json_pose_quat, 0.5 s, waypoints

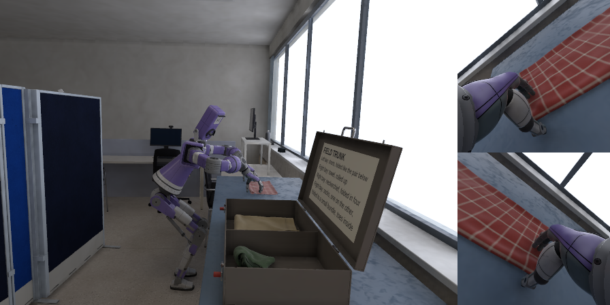R 512 -224 19, 0 0 -100, 100 1 0, 70, tips 15 4 125, 21 89 125, 4 90 125, -12 90 122. L 507 122 18, -1 0 -100, -100 0 1, 70, tips 15 -4 124, 21 -89 126, 4 -89 125, -13 -90 122. Base. Camera 307 -2293 543, 1 99 -12, 100 -1 3
{"right": {"position": [0.512, -0.224, 0.019], "rotation": [0.001, -0.705, -0.710, 0.001], "gripper": 0.070, "thumb": [0.015, 0.004, 0.125], "index": [0.021, 0.089, 0.125], "middle": [0.004, 0.090, 0.125], "ring": [-0.012, 0.090, 0.122]}, "left": {"position": [0.507, 0.122, 0.018], "rotation": [0.003, 0.706, -0.708, -0.002], "gripper": 0.070, "thumb": [0.015, -0.004, 0.124], "index": [0.021, -0.089, 0.126], "middle": [0.004, -0.089, 0.125], "ring": [-0.013, -0.090, 0.122]}, "base": [0.000, 0.000, 0.000]}

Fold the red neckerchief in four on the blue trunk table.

{"right": {"position": [0.517, -0.223, 0.015], "rotation": [-0.001, -0.708, -0.707, -0.003], "gripper": 0.058, "thumb": [0.015, 0.010, 0.125], "index": [0.021, 0.084, 0.125], "middle": [0.004, 0.084, 0.125], "ring": [-0.012, 0.085, 0.122]}, "left": {"position": [0.511, 0.121, 0.014], "rotation": [-0.001, 0.706, -0.708, 0.002], "gripper": 0.060, "thumb": [0.015, -0.010, 0.124], "index": [0.021, -0.085, 0.126], "middle": [0.004, -0.085, 0.125], "ring": [-0.012, -0.084, 0.122]}}
